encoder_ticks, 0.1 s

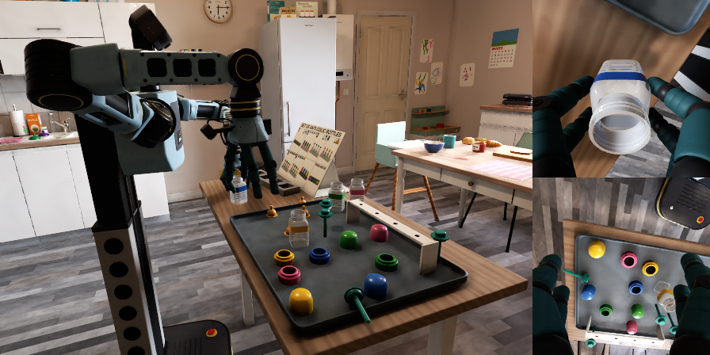R joints 46 124 -38 123 -64 88 80, 292 -451 293, 0 0 -100, -34 94 0, 112, tips 19 -66 131, 19 66 131, -19 66 131, -19 -66 131. L joints 81 44 -99 135 -105 84 -56, 304 102 102, 0 0 -100, -84 -54 0, 48, tips 19 31 131, 19 -33 131, -19 -32 131, -19 32 131. Torso joints 732. Base. Camera 222 -1079 492, 16 94 -29, 98 -18 -5
2572,3460,1614,3449,1320,3046,2953,112,19,-66,131,19,66,131,-19,66,131,-19,-66,131,2973,2549,922,3579,849,3000,1416,48,19,31,131,19,-33,131,-19,-32,131,-19,32,131,732,0,0,2048

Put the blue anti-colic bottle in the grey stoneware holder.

2571,3460,1614,3449,1319,3046,2953,112,19,-66,131,19,66,131,-19,66,131,-19,-66,131,2986,2678,952,3522,896,2997,1430,33,19,13,126,19,-1,122,-19,-2,122,-19,2,122,732,0,0,2048
